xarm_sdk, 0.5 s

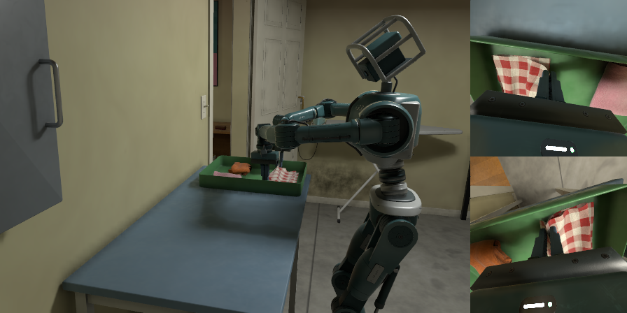R 446 -271 49, 0 0 -100, -100 5 0, 8. L 469 -20 48, -7 1 -100, 99 -11 -7, 3. Base. Camera 222 1588 561, 22 -94 -25, -97 -24 2
right.set_servo_cartesian([446.1, -270.5, 49.5, -180.0, 0.2, -92.6])
right.set_gripper_position(63)
left.set_servo_cartesian([469.2, -20.0, 47.6, -176.2, -0.1, 83.8])
left.set_gripper_position(21)
base.move(0.0, 0.0, 0.0)

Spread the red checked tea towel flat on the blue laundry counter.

right.set_servo_cartesian([455.2, -270.4, 26.6, -180.0, 0.7, -92.6])
right.set_gripper_position(179)
left.set_servo_cartesian([469.1, -20.1, 47.2, -176.2, -0.1, 83.8])
left.set_gripper_position(40)
